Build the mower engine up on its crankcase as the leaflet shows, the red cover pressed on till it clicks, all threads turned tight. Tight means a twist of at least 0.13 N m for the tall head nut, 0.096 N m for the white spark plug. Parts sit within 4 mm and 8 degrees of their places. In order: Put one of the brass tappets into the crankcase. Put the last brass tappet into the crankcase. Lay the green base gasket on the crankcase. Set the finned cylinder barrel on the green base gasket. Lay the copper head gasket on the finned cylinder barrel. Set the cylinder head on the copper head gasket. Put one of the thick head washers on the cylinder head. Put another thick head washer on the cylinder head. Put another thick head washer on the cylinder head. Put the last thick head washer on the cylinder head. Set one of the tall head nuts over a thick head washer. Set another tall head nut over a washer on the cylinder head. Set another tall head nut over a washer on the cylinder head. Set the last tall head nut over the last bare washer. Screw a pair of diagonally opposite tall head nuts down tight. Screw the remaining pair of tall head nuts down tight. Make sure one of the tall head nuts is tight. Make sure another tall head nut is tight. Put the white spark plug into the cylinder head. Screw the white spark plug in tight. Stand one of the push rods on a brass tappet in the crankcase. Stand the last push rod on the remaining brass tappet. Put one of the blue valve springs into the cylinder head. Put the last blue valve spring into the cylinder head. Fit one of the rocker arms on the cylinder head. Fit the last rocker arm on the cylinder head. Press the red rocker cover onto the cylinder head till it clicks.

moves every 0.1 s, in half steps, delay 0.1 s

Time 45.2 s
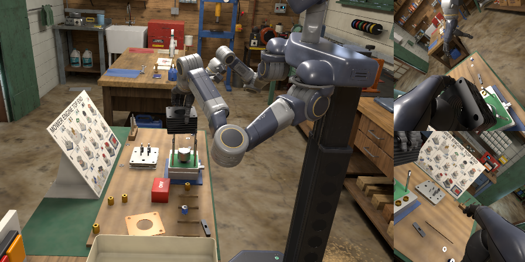C524 R509624609500600500401500490096t515474615i521620615m504621617r488621612l472616593e582614661 L500613539494600500505500400096t516508624i521389621m505390623r488390619l472395602e528600452

L515516505e504514500
L506510501
hold
hold
L504492500501500503500
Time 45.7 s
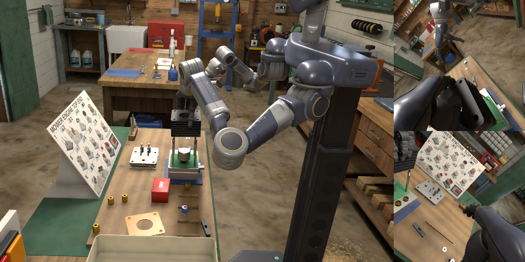C524 R509624609500600500401500490096t515474615i521620615m504621617r488621612l472616593e582614661 L502616540495600501501501400096t516508624i521389621m505390623r488390619l472395602e529602452

L503496499
L502502501500500504500
L502506501
L502506501
L503504499501500503500
